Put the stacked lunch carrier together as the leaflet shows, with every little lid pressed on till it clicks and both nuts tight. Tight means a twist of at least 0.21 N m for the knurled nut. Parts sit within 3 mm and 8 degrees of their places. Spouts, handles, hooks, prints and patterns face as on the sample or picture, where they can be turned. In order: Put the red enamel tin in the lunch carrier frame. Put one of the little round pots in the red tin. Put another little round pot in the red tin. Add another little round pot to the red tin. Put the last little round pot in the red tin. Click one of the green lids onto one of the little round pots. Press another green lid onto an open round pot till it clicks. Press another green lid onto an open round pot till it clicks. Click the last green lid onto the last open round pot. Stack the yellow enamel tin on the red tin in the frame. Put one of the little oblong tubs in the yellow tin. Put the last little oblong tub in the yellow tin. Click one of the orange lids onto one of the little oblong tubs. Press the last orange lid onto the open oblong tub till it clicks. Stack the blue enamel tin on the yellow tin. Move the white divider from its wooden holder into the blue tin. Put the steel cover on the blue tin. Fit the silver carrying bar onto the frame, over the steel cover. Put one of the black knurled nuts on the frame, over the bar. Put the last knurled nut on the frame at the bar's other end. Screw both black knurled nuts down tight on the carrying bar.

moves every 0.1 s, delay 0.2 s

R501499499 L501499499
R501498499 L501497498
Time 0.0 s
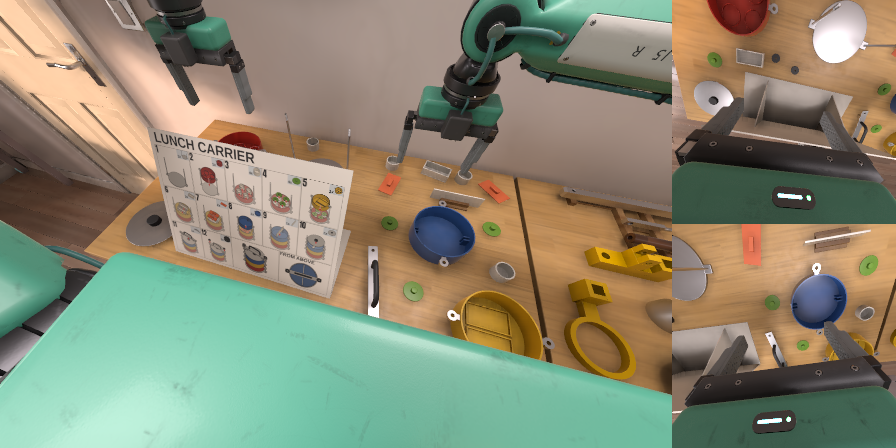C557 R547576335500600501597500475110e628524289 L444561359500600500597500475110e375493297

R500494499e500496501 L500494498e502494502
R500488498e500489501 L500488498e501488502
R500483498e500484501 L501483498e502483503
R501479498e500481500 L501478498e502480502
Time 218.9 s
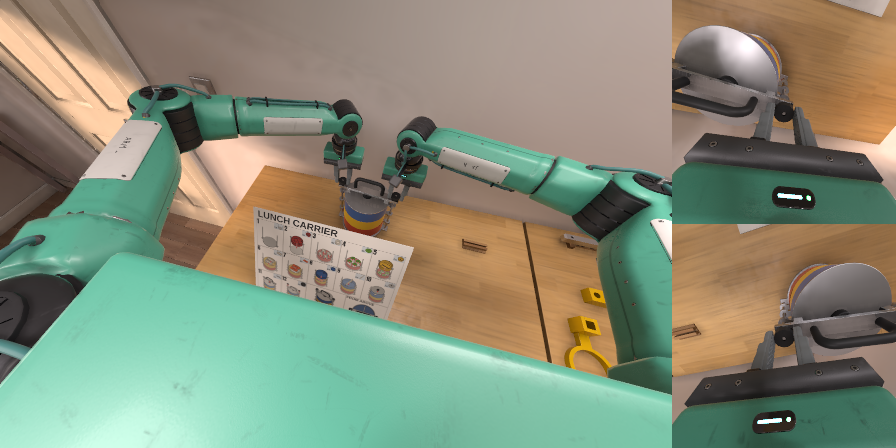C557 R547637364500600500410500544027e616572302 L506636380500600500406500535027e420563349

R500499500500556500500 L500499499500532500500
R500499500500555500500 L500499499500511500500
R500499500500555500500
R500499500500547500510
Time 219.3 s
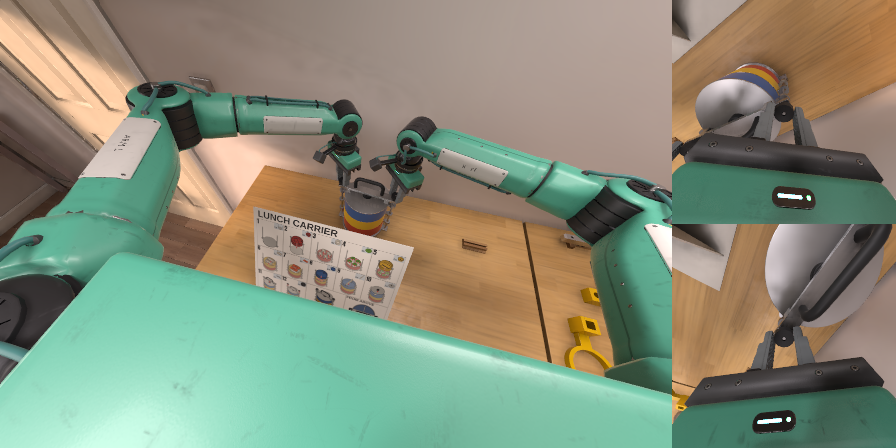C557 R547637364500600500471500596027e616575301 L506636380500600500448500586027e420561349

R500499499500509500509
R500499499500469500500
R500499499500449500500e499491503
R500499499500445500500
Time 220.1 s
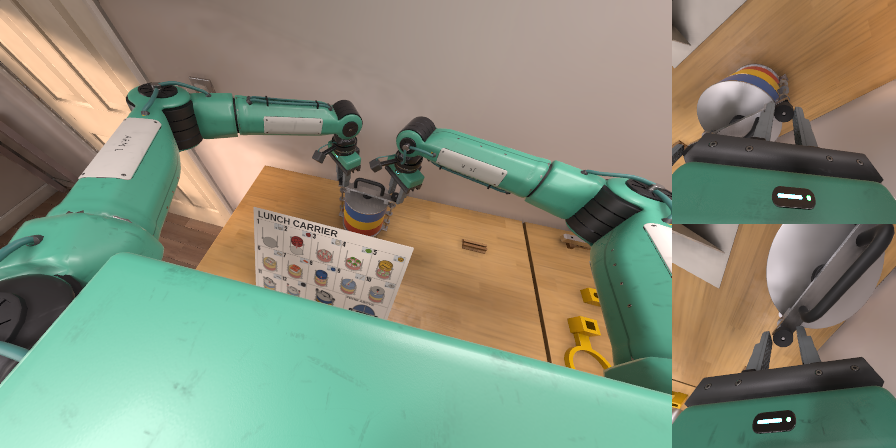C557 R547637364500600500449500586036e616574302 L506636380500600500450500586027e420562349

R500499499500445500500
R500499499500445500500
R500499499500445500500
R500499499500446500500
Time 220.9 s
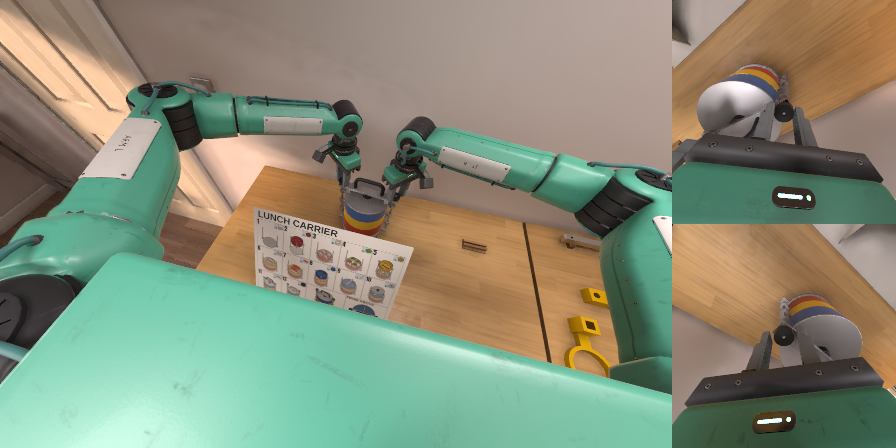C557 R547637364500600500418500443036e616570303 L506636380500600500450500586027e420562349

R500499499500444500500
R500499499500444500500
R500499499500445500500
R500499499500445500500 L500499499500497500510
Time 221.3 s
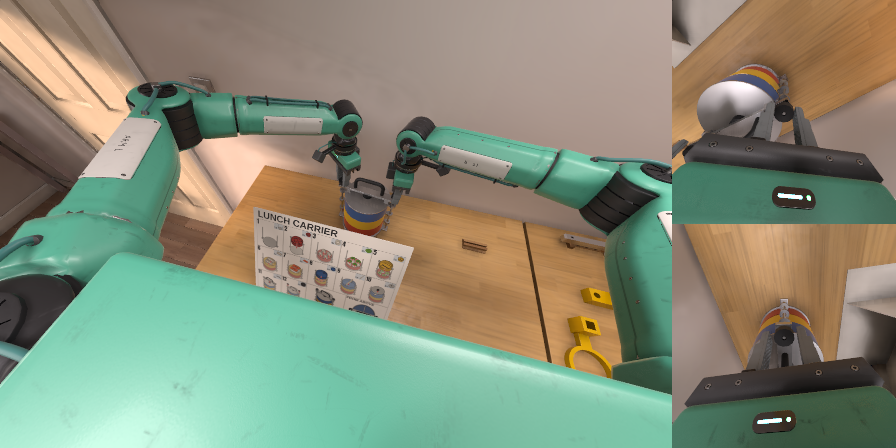C557 R547637364500600501486501401036e616567303 L506636380500600500450500586027e420561349

R500499499500445500500 L500499499500477500500
R500499498500444500500 L500499499500456500500
R500499498500445500500 L500499499500447500500e501501500
R500499499500445500500 L500499499500445500500
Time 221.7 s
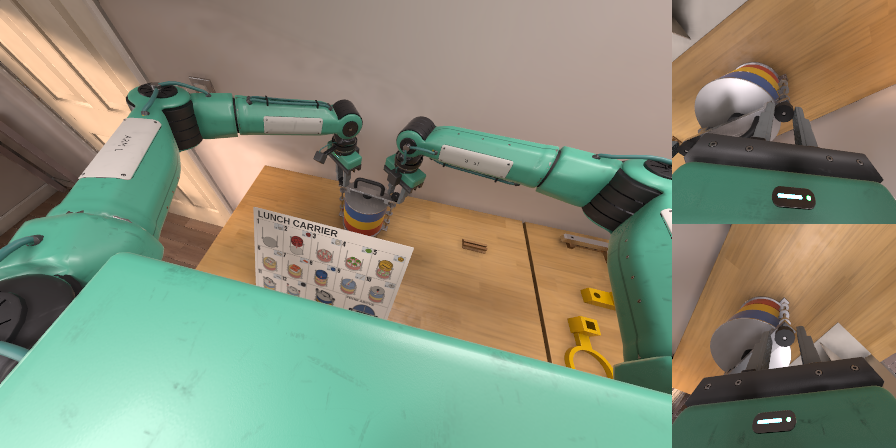C557 R547637364500600501563500422036e616566303 L506636380500600500438500579027e420562349

R500499499500445500500 L501499499500444500500
R500499499500445500500e497495502 L500500498500444501500e504503501
R500499499500444500500 L500499498500445501500
R500499499500448500500 L500499499501445500500
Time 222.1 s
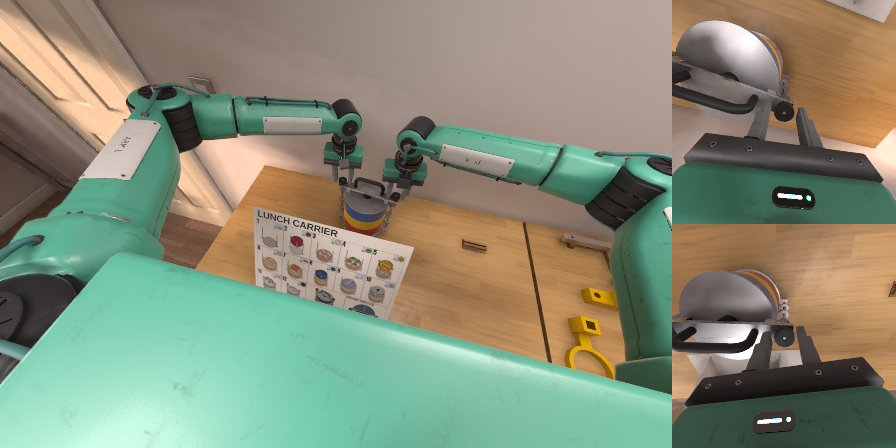C557 R547637364500600501600500493036e616564303 L506636380501600500400501510037e420563349

R500500498500468500500 L500500499501445500500e502504500
R500499499500492500486 L500499499500445500500
R500499499500521500500 L500498498500445500500
R500499499500544499500 L500499498500444500500e502504500
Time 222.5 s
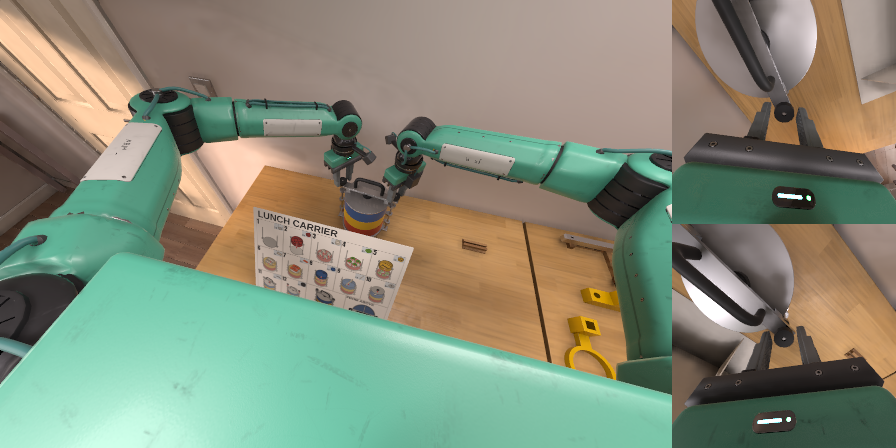C557 R547637364500600501582500558036e616563304 L506637380500600500425500434037e419564349

R500499498500553500500 L500499499500445500500
R500499498500555500494 L500499499500444501500e505502501
R500499498500556500500 L500499499500444501500
R500499498500555500500 L500499499500445500500
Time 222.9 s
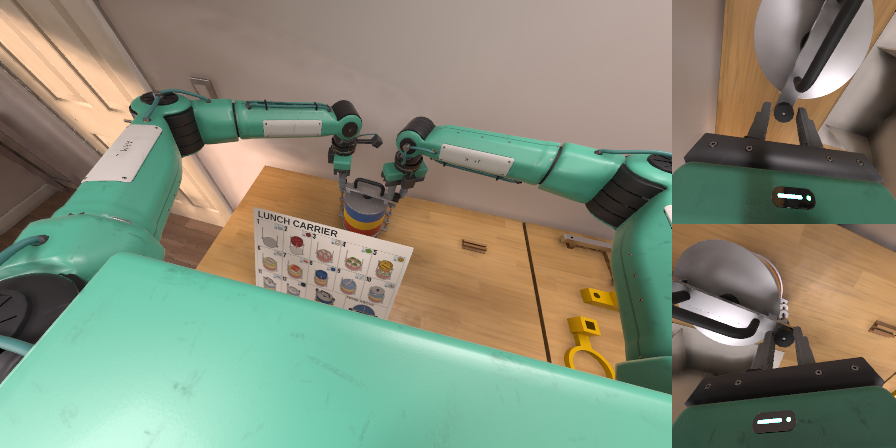C557 R547637364500600501599500511027e616564303 L506636380501600500497500400037e419565349

R499499498500556500500 L499499498500445500500e502503500
R499499499500555500500 L499499498500445500500
R499499499500555500500 L500498499500445500500
R499499499500555500500 L500500499500445500500e503505500
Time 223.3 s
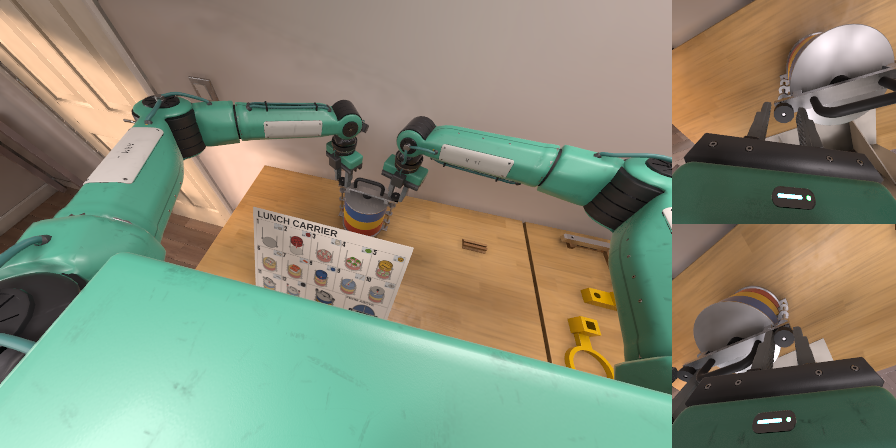C557 R547637364500600500575500434027e616565303 L506636380500600500572500430037e419566348

R499499499500555500500 L500499499500445500500
R499499499501555500500 L499499498500445500500
R499499499501555500500e498502501 L499500499500445500500e502503500
R499499500500555500500 L500499499501445500500
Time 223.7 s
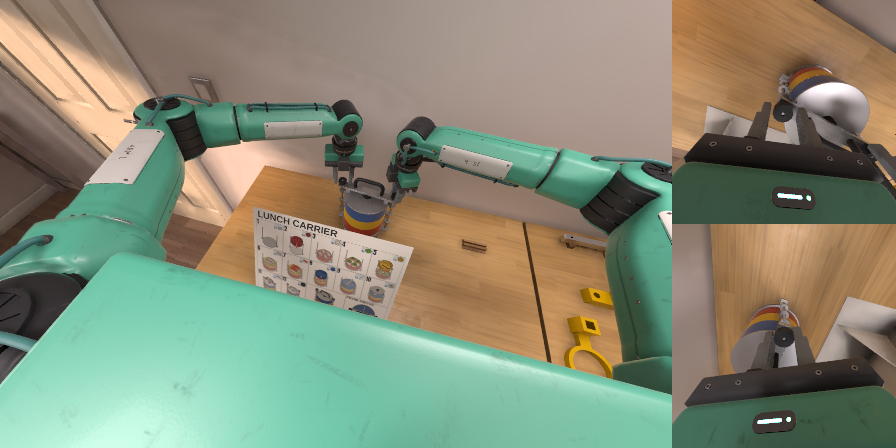C557 R547637364500600500503500400027e616567303 L506636380500600500600500505037e419568348

R499499500500555500500 L500498499501446500500
R499499500501556500500 L499499499500444500500e503506500
R499499500501555500500 L499500499500444500500
R499499500501556500500 L500500499500448500500
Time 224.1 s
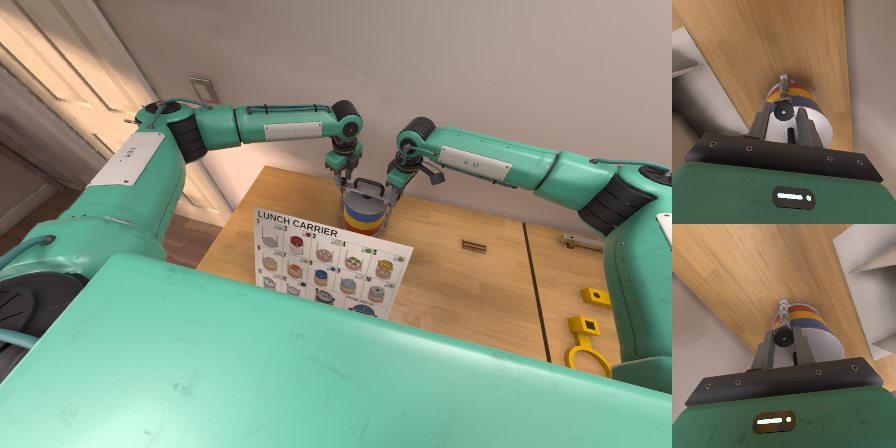C557 R547637364500600500429500430027e616569303 L506636380500600500565500576037e419570348

R499499500501556500500 L500499499500468500500
R499499501501551500500 L499499499500489500500e503498501
R500499501500532500500
R500499501500512500500
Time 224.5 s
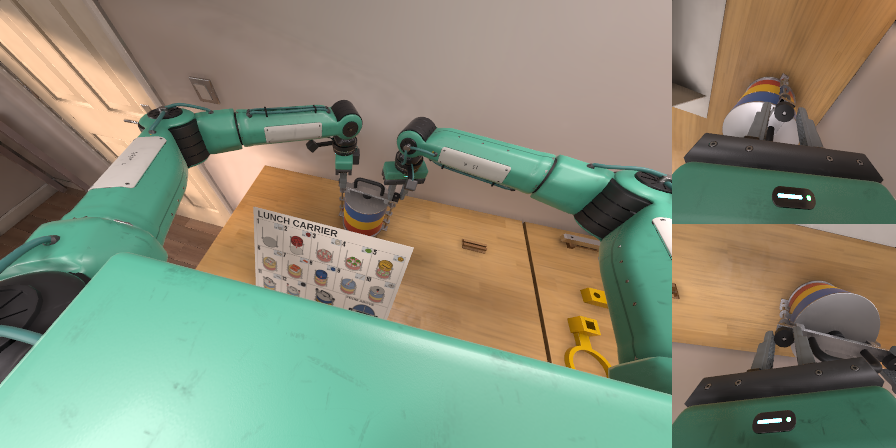C557 R547637364500600500400500505027e616571302 L506636380500600500501500600037e419572348

hold
hold
hold
hold
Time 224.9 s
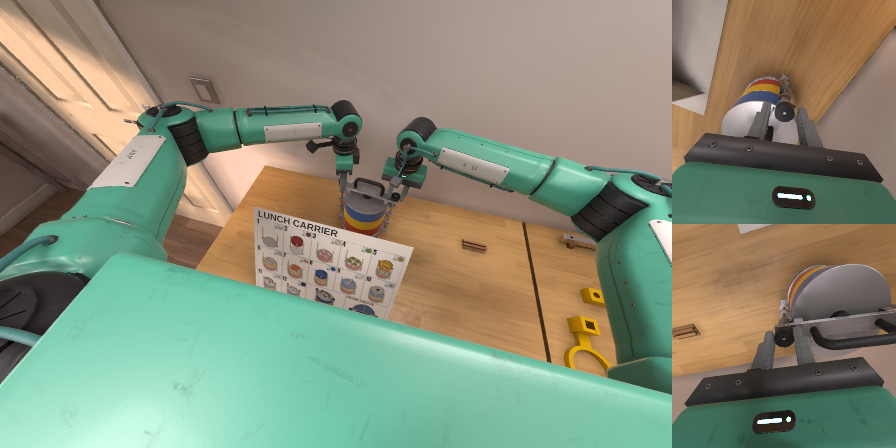C557 R547637364499600500406500534027e616572302 L506636380500600500500500600037e419571348

hold
L499500500
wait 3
R500499500501518499500
R500499500501537499500
R500499500500544500500
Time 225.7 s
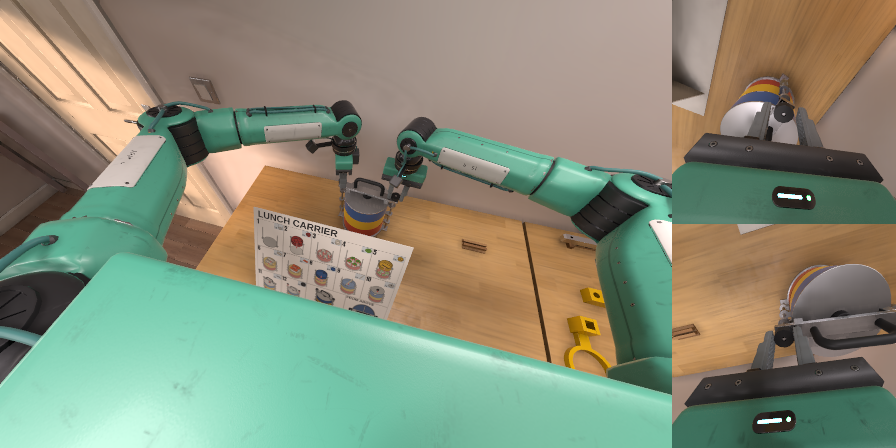C557 R547637364499600500406499534027e616572302 L506637381500600500500500600037e419571348

R500499500500545500500
R500499500500545500500
R500499500500545499500e497503501
R500499500500545499500
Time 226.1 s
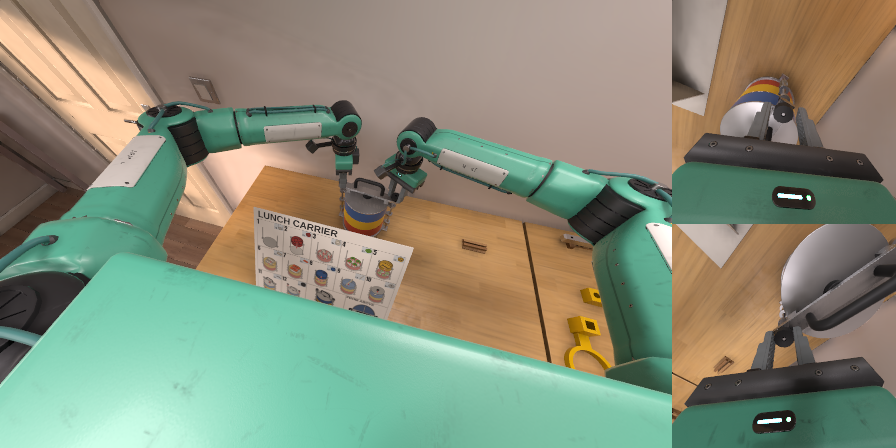C557 R547637364500600500441499581027e616575301 L506637381500600500500500600037e419571348

R500499500500545500500 L500499499500500500485
R501499500500545500500
R501499500500539500510 L500499499500504500500
R501499499500504500500 L500499499500523500500
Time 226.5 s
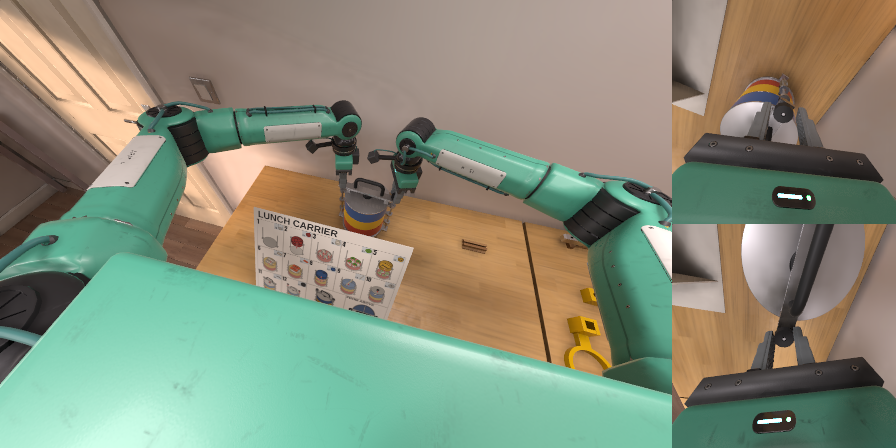C557 R547637364500600500504500600027e616577301 L506637381500600500500500600029e419571348

R500499499500466500500 L500499499500543500500
R500499499500448500500 L500499499500553500493e502496501
R500499499500445500500 L500499499500555500504
R500500498500445500500 L500499499500555500500
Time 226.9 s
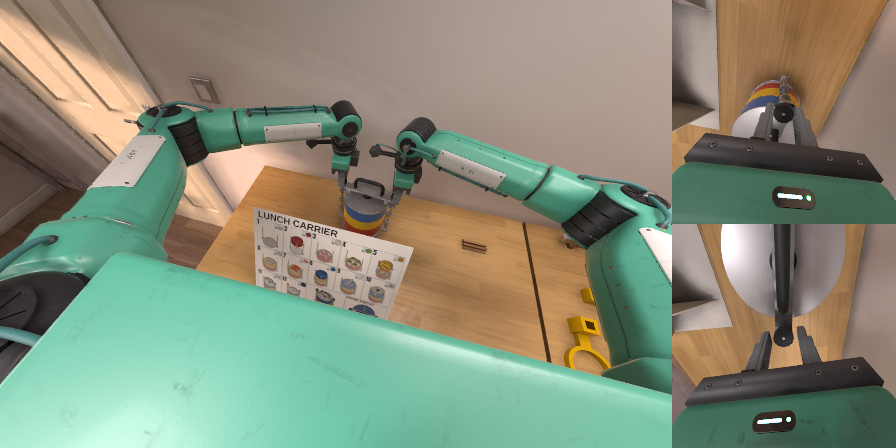C557 R547637364500600500512500599037e616577301 L506637380500600500532500595027e419571348

R500499499501444500500 L500499499500555500500e502496501
R500499499501444500500 L500499499500555499500
R500499498500445500500e499490503 L500499499500555500500
R500499498500445500500 L499499499500555500500
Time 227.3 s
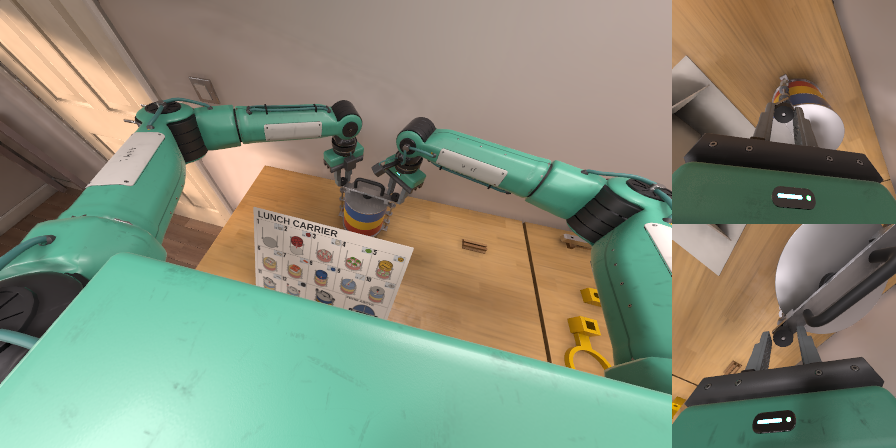C557 R547637364500600501435500576037e616574302 L506637380500600500591500541027e419568348

R500498499500445500500 L499499499500555499500e502496501
R500499499500445500500 L499499499500556500500
R499499499500445500500 L499499499500556500500
R499499499500444500500 L499499499500555500500e503497501
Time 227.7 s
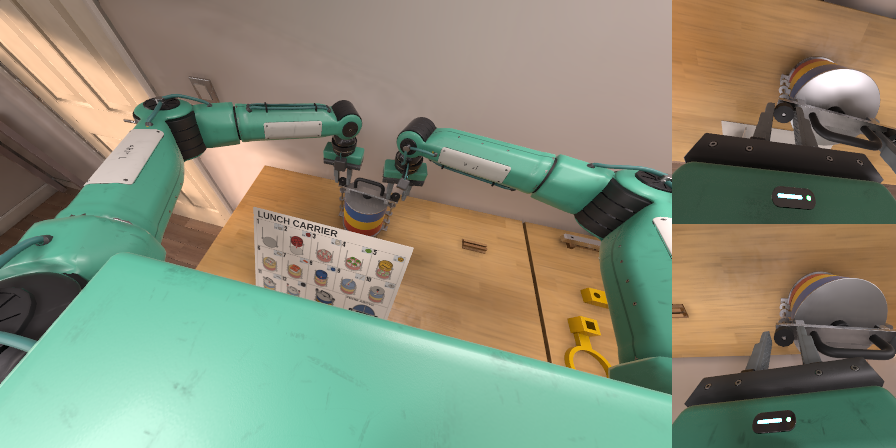C557 R547637364500600501400500504037e616570302 L506637380500600500592500461027e419567348

R499499499500445500500 L499499499500555500500
R500499499500445500500 L499499499500555500500
R500499499500445500500 L499499499500555500500e503497501
R500499499500445500500 L499499499500555500500
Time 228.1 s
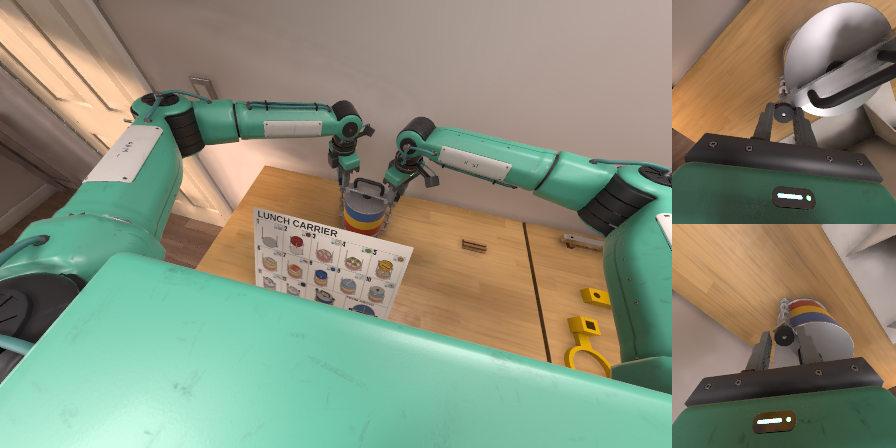C557 R547637364500600501429500429037e616568303 L506637380500600500534500406027e419565349

R499499498500445500500 L499499499500556500500
R499499499500445500500 L499499499500555500500e503497501
R499499499500445500500 L499499500500555500500
R500499499500445500500 L499499500500555500500
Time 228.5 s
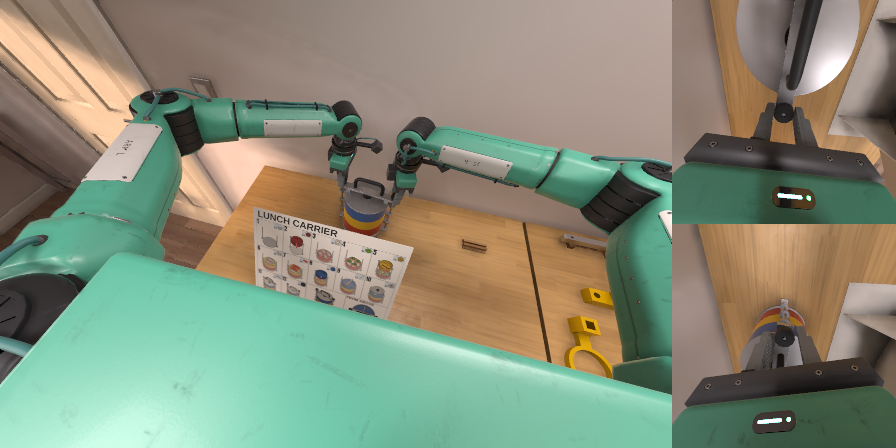C557 R547637364500600501503501400037e616567303 L506637380500600500454500411027e419564349

R500499499500444500500 L499499500500556500500
R500500499500444500500 L499499500500556500500e504498501
R500500499500445500500 L499499500500555500500
R500499499500445500500 L499499500500555500500
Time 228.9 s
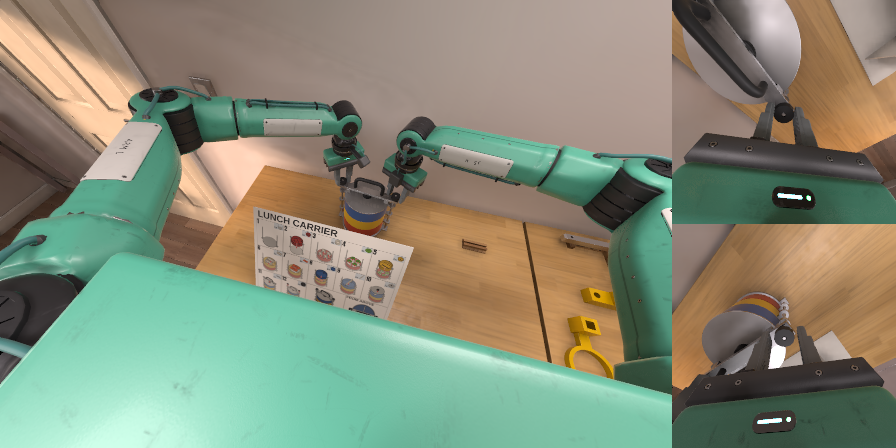C557 R547637364500600501576500434037e616565303 L506637380500600500404500473027e419564349

R500499499500445500500 L499499500500555500500e503497501
R499499499500444500500 L499499500500555499500
R499499499500448500500e498494502 L500499500500552499500
R499499499500468500500 L500499500500533499500
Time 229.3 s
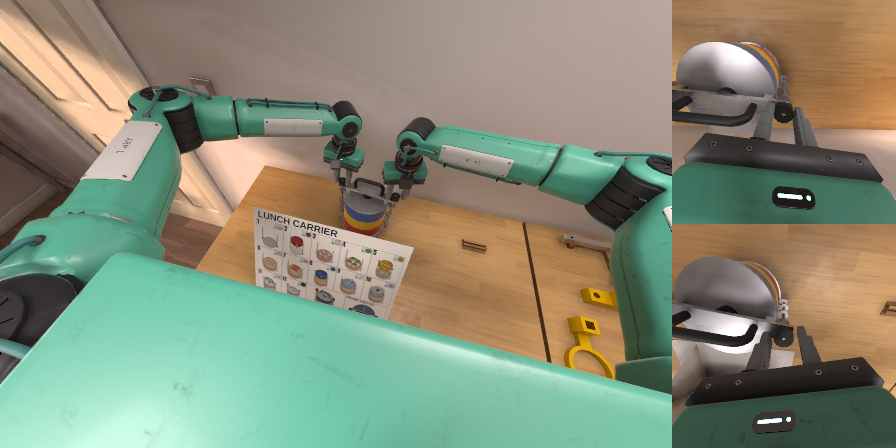C557 R547637364500600501599500511037e616564304 L506637380500600500415500552027e420562349

R500499499500492500485 L500499500500508500510
R500499499500521500500 L500499500500479500509
R500499499500544500500 L500499499500456500500e502502500
R500499499500553500500 L500499498500447500500
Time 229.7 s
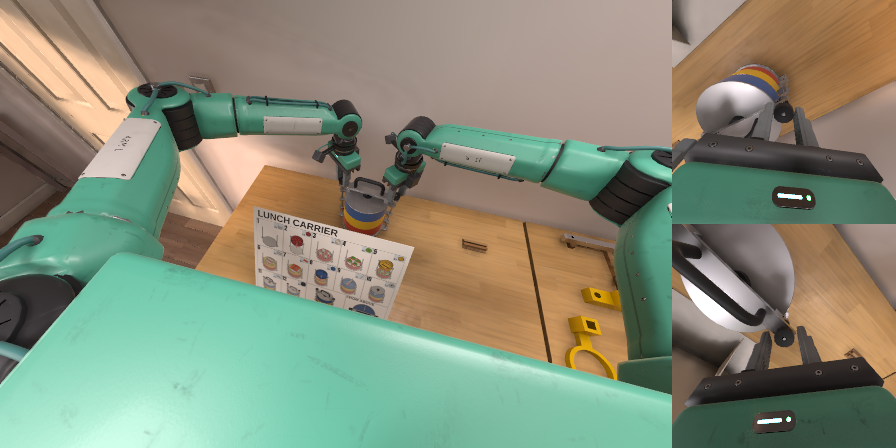C557 R547637364500600500583500556028e616562304 L506636381500600500448500586037e420562349

R500499499500555500500 L500499498500445500500e501500500
R500499499500556500494 L499499498500444500500
R500499499500556499500 L500498499501444501500
R500499499500555500500 L500499499500445501500
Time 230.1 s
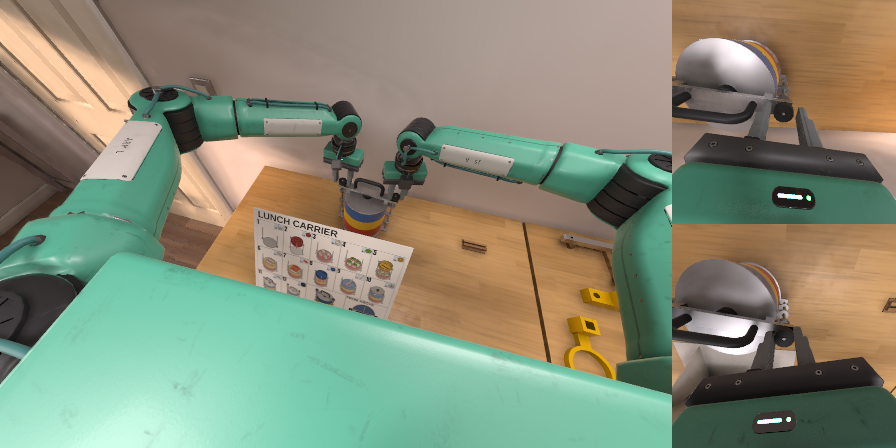C557 R547637364500600500599500487027e616563304 L506637380500600499405500531036e420563349

R499499499500555500500 L500499499500446500500e502503500
R499499499500555500500 L500499499500445500500
R499499499500556500500 L500499498500444500500e504502501
R499499499500555500500 L500500499500445500500
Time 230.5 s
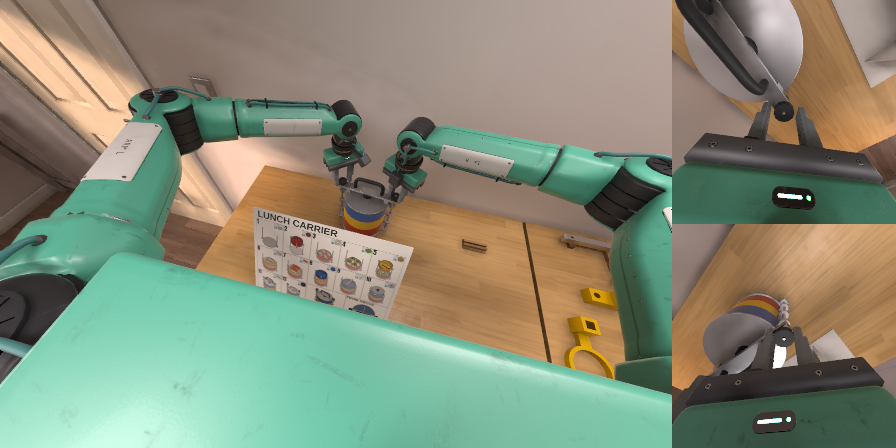C557 R547637364500600500558500418027e616565303 L506637381500600500413500451036e419564349

R499499499500555500500 L499499499500445500500
R499499499500555500500 L499499499500445501500e503504500
R499499500500556500500 L499499499500444501500
R499499500500556500500 L500499499500445500500e502503500
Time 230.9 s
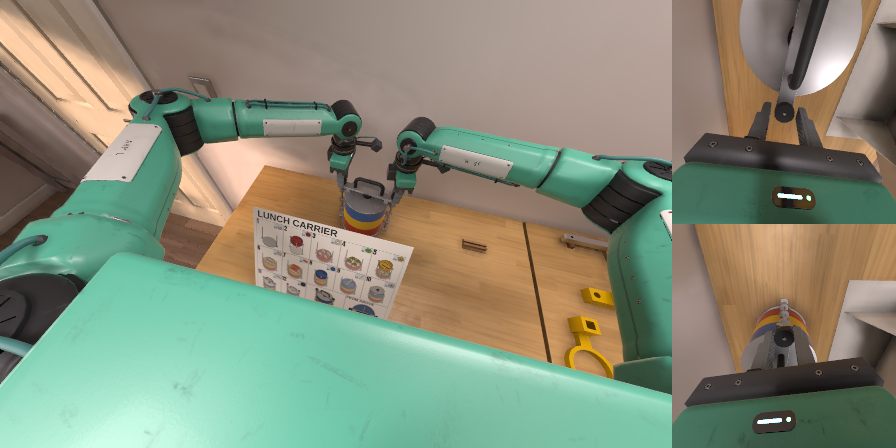C557 R547637364500600501480501402027e616567303 L506636381501600500477500403036e419565349

R499499500500555500500 L500500499500445500500
R499499500500555500500 L499499499500445500500e504502501
R499499500500555500500 L499499499500445501500
R499499500501556500500 L499499499500444500500
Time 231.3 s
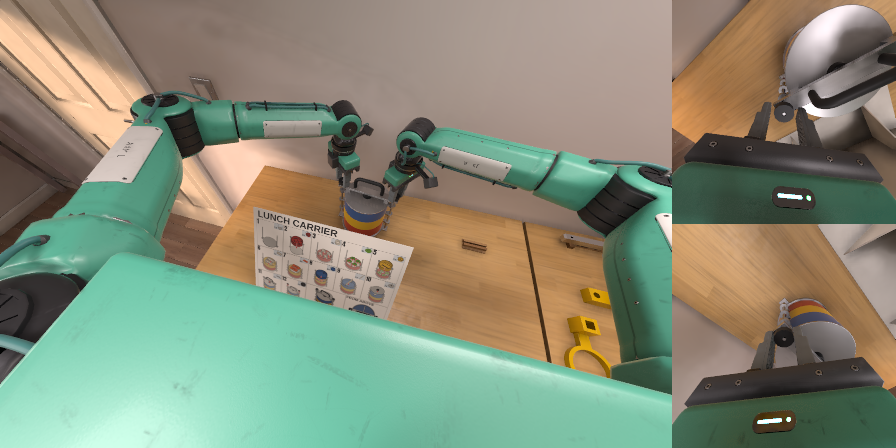C557 R547637364500600500414500449027e616569303 L506637381500600500556500417036e419566349

R500499500501556500500 L500500499500444500500e503506500
R500499500501555500500 L500499499500445500500
R500499500500556500500 L500499499500445500500e502503500
R500499500500555500500 L499500498500445501500
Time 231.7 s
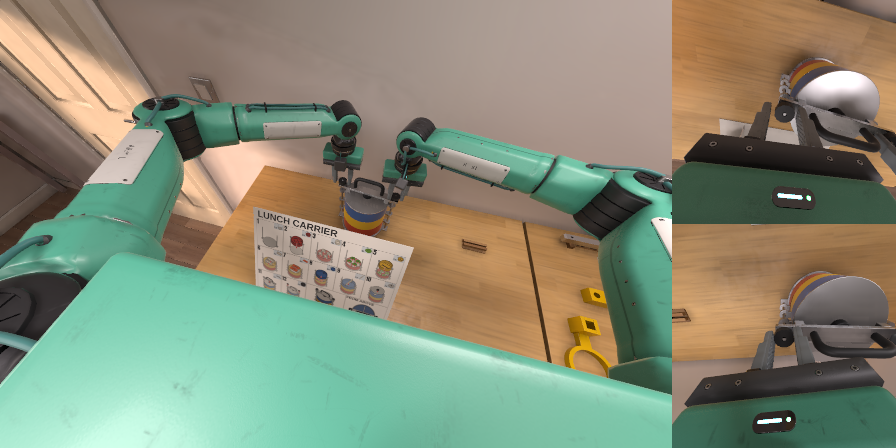C557 R547637364500600500404500528027e616571302 L506637381500600500599500484036e419567348

R500499500500555500500 L500499499500445501500
R500499500500556500500 L500499499500444500500e502503500
R500499500500555500500 L500499499501445500500
R500499500500555500500 L500499499501445500500
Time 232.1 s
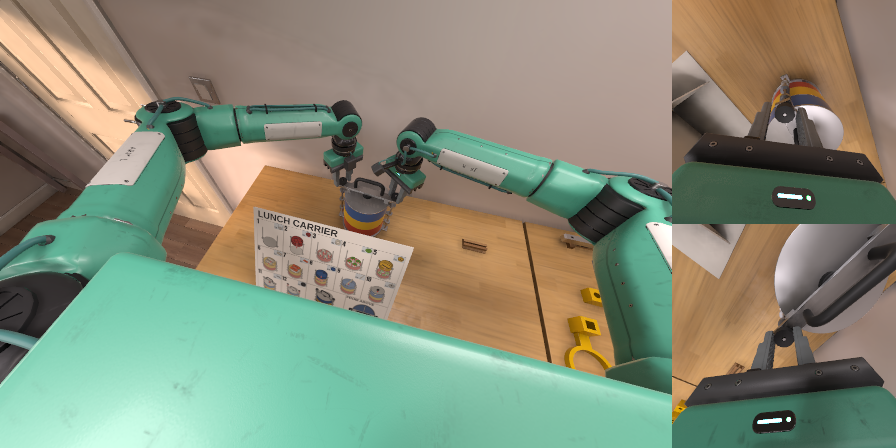C557 R547637364500600500455500589027e616574302 L506637380500600499579501562036e419569348

R500499500500551500500 L500499499500449500500
R500499499500532500500 L500499499500468500500
R500499499500508500510 L500499499500492500485
R500499499500479500500 L500499499500521500500e502496501
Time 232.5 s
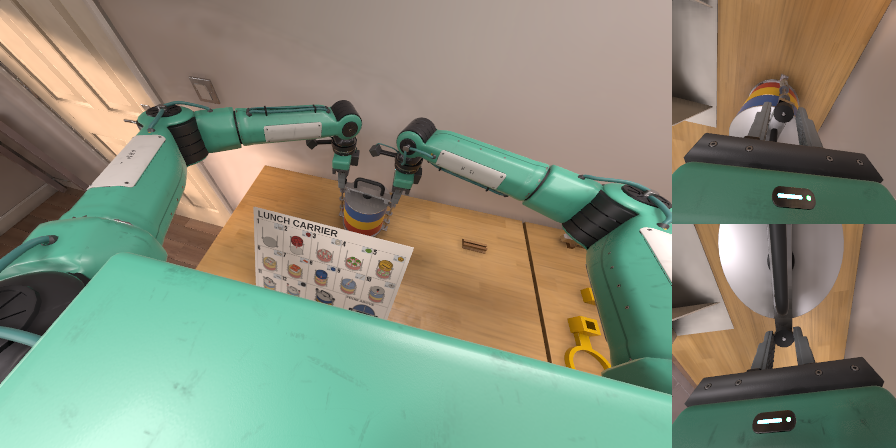C557 R547637364500600501533499594027e616578301 L506637381500600500510500600036e419571348

R500499499500457500500 L499499499500544500500
R500499499500447500500 L499499499501554500500
R500499499500445500500 L499499499500555500500e502495501
R500499499500444500500 L499499499500556500494
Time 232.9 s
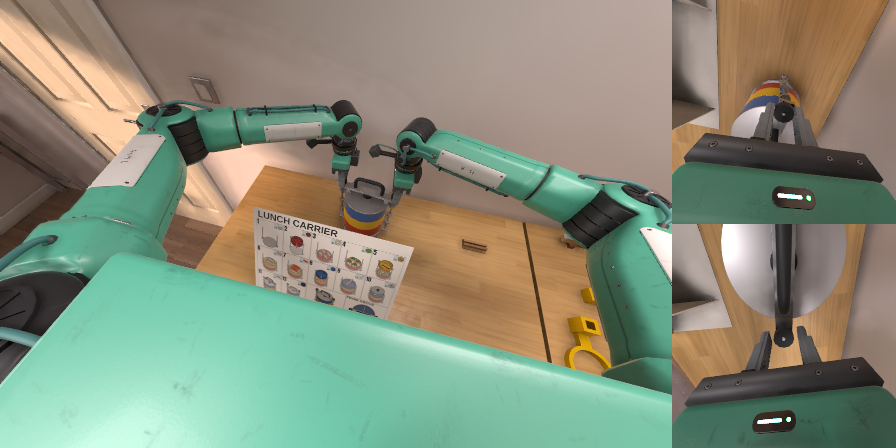C557 R547637364500600501511499599037e616577301 L506637380500600499532500595027e419570348

R500499498500445500500 L499499499500555500500
R500499498501446500500 L499499499500555500500e502495501
R499499499501446500500 L499499499500555500500
R500499499500445500500 L499499499500555500500
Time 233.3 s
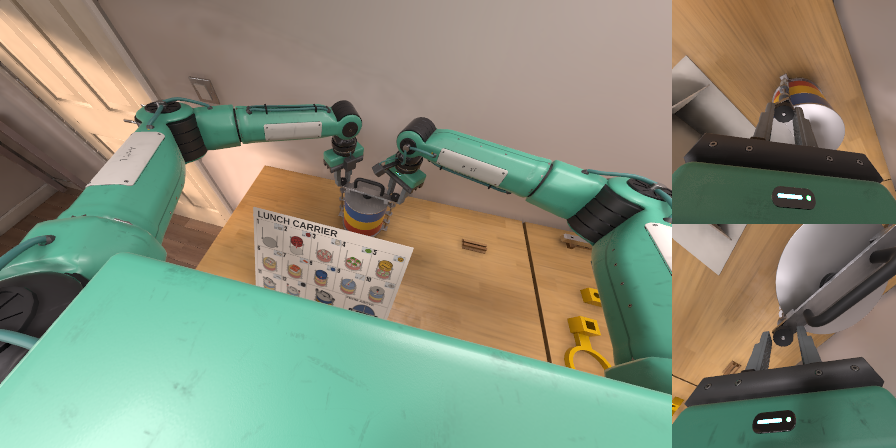C557 R547638364500600500434500576037e616574302 L506637380500600500591500541027e419569348

R500499499500448500500e498492503 L499499499500552499500e502498501
R500498499500468500500 L499499499500532500500
R499499499500488500500 L499499499500512500500
hold
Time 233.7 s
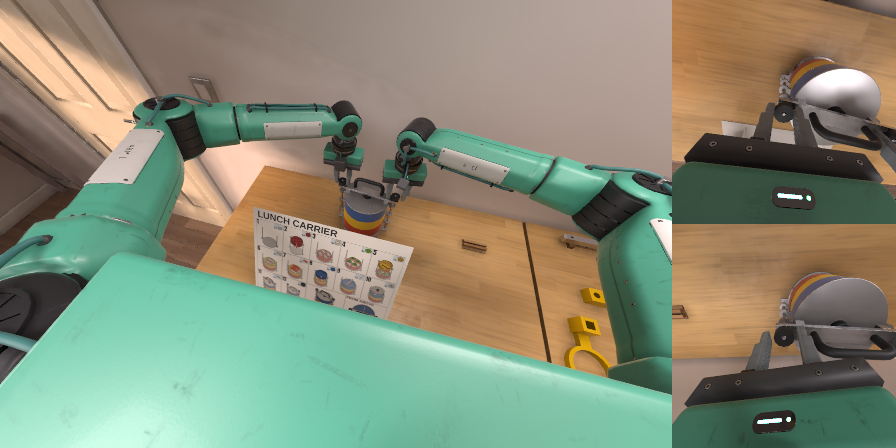C557 R547638364500600500400500506037e616571302 L506637380500600500593500463027e419567348

hold
L499499499500522500500
R500499498501497500500 L499499499500544500500
R500499498501479500500 L499499499500553500500e503496501
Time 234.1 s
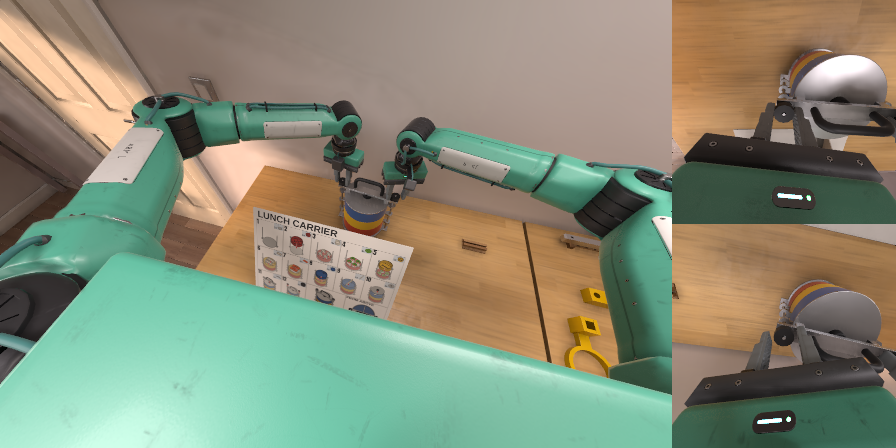C557 R547638364500600500400500495037e616570302 L506637380500600500588500453027e419567348

R500499499500460500500 L499499499500555500500
R499499499500452500500 L499499499500555500500
R499499499500450500500 L499499499500555499500e503499501
R500499499500449499500 L499499499500555499500
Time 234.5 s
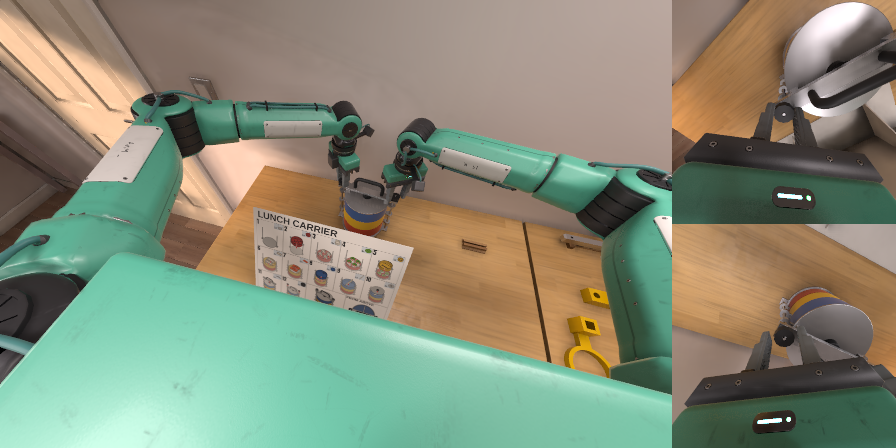C557 R547638364500600501406500466037e616570302 L506637380500600500535500406027e419565349

R500499499500449500500 L499499499500555500500
R499499499500450500500 L499499499500554500500e503496501
R500499499500450500500 L499499499500555500500
R500499498500450500500 L499499499500555500500
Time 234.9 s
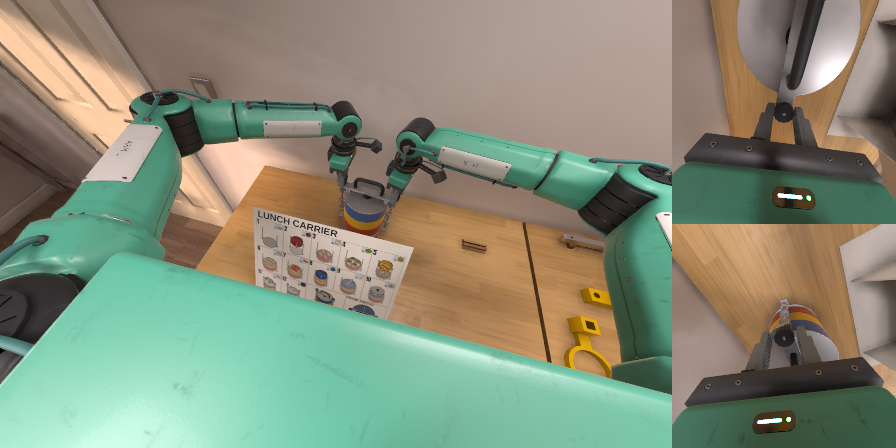C557 R547638364500600500455500411037e616568303 L506637380500600500456500410027e419565349

R500499499500449500500 L499499499500555500500e504499501
R499499499500449500500 L499499499500554500500
R499499499500450500500 L499499499500554500500
R499499499500449500500 L499499499500555500500e504499501
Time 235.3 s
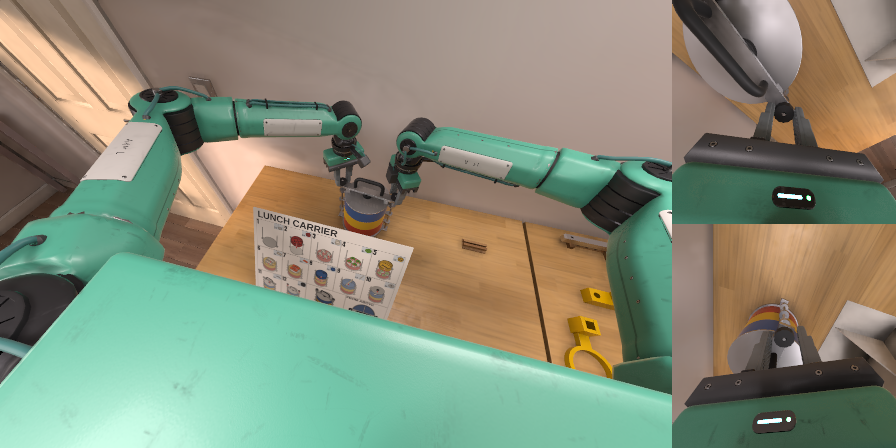C557 R547638364500600500528500404037e616566303 L506637380500600500404500471027e419563349

R500499499500450500500 L499499499500555499500
R500499498500449500500 L499499499500555499500e503497501
R500499498500450500500 L499499499500547500510
R499499499500450500500 L499499499500509500500
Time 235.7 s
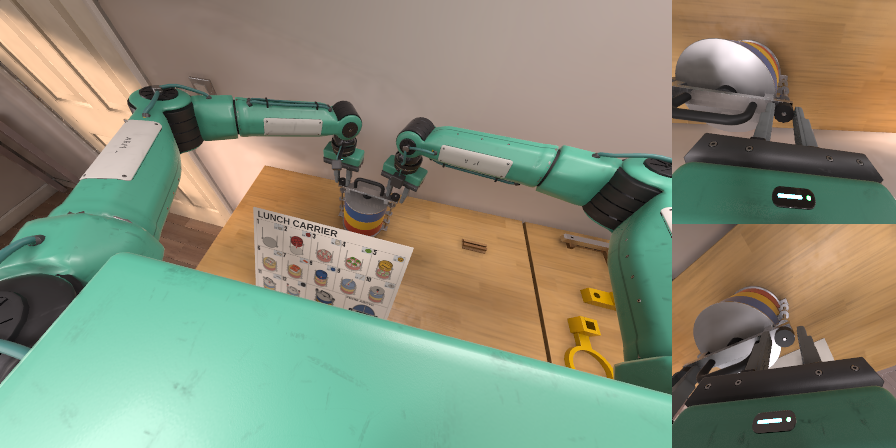C557 R547638364500600501586500449037e616565303 L506637380500600500413500550027e420563349

R499499499500449500500 L500499499500469500500
R500499499500449500500 L500499499500448500500e501501500
R500499499500453500500e499496501 L500499499500444500500
R500499499500470500500 L500499498501445500500
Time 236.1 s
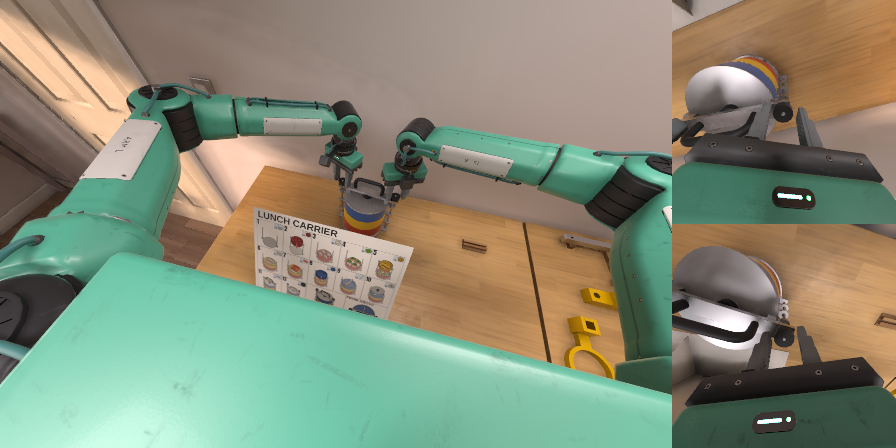C557 R547638364500600501598500521037e616564304 L506637380500600500422500563037e420563349

R500499499500492500485 L501499498500445501500
R500499498500521500500 L500499499500445501500
R500499498500544500500 L500499499500445500500e502502500
R500499499500554500500 L500499499501445500500
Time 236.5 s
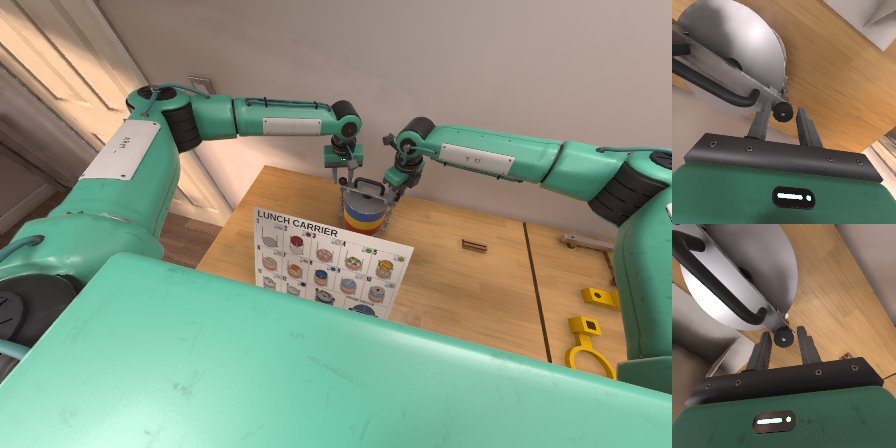C557 R547637364500600500579500561033e616562304 L506637380500600500401500486037e420563349

R500499499500555500500 L500498498500445500500
R500499498500556500493 L500499498500444500500e502504500
R500499498500556500504 L500500499500444500500
R499499498500555500500 L500499499500445501500e505502501
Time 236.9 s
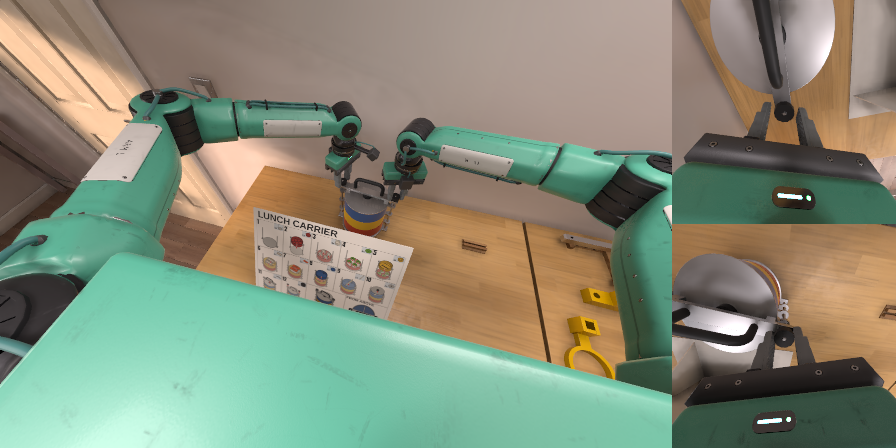C557 R547638364500600500600500494027e616564304 L506637380500600500443500418037e419565349

R499499499500554500500 L500499498500446501500
R499499499500555500500 L500498499500445500500
R499499499500556500500 L499499499500444500500e502504500
R499499499500555500500 L498499499500445500500
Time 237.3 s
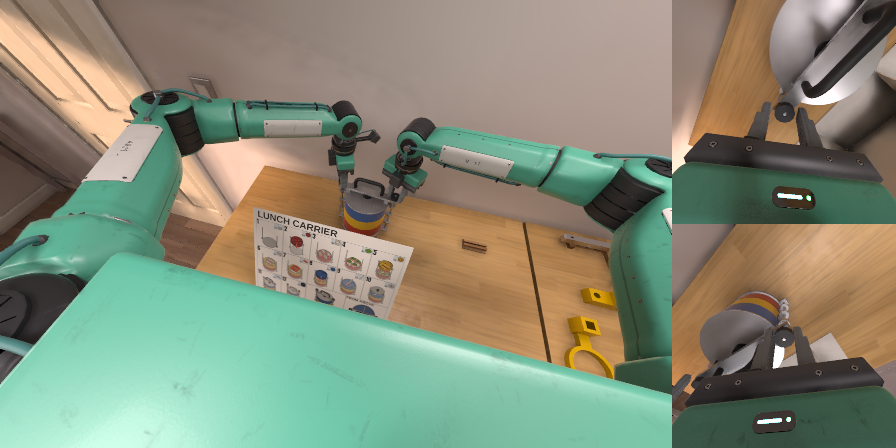C557 R547638364500600501564501423027e616566303 L506637380500600500521500402037e419565349

R499499499500555500500 L500499499500445500500
R499499499500556500500 L500500499500444500500e503504500
R499499499500556500500 L500499499500444500500
R499499500500555500500 L499499499500445500500
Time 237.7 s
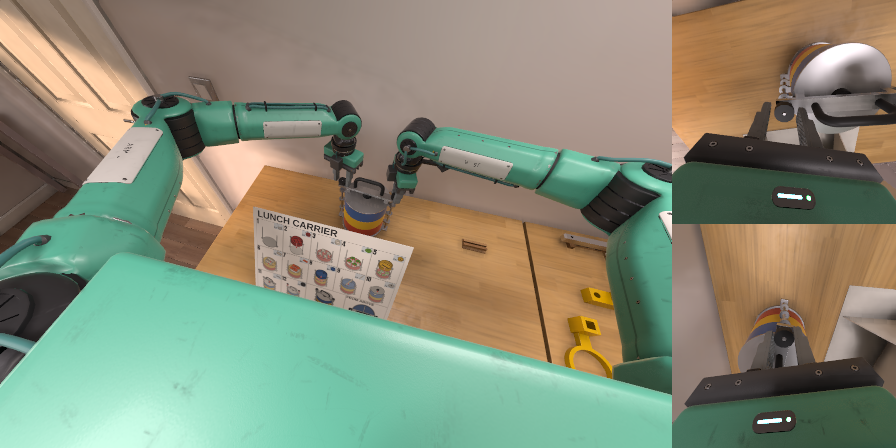C557 R547637364500600501487501401027e616567303 L506637380500600500586500449037e419567349

R499499500500555500500 L499500498500445500500e502504500
R499499500500555500500e498502501 L499500499500445501500
R499499500500555500500 L500499500500445501500
R499499500501555500500 L500499499500445500500
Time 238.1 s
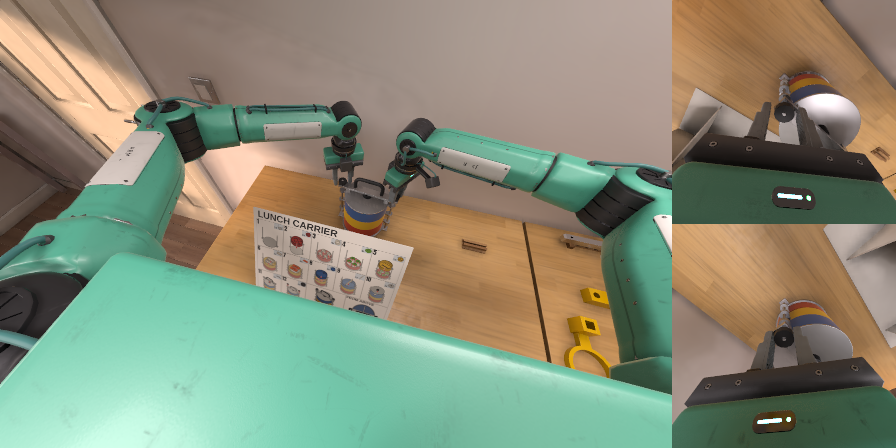C557 R547638364500600500418501443027e616570303 L506637380500600500596500529037e419568348

R499499500501556500500 L500499499501445500500e500504499
R499499500501556500500 L499499499501445500500
R500499500501555500500 L500499499500449500500
R500499500500555500500 L500499498500467500500
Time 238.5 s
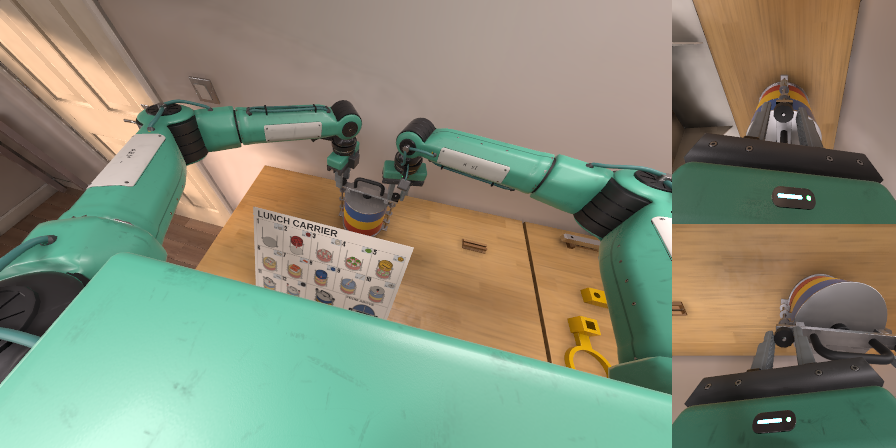C557 R547638364500600500402500521027e616571302 L506637381500600500544500590037e419570348

R500499500500556500500 L500499499500491500485
R500499500501556500500 L500499499500521500500e502496501
R500499500501556500500 L500499499500544500500
R500499500500555500500 L500499499500554500500
